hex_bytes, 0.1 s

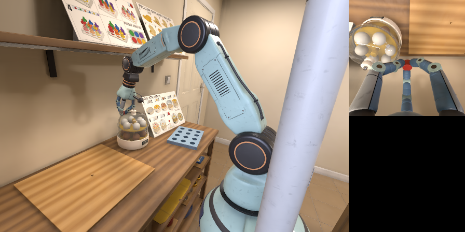R -248 282 793, -25 96 14, -84 -15 -52, 15, tips 0 -14 146, 13 8 146, -15 8 146. Base. Camera 540, 3 34 94, 100 -8 0

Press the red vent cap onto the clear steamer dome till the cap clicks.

7217437FC7F77D4839E4F800800800800800800800800800800800800
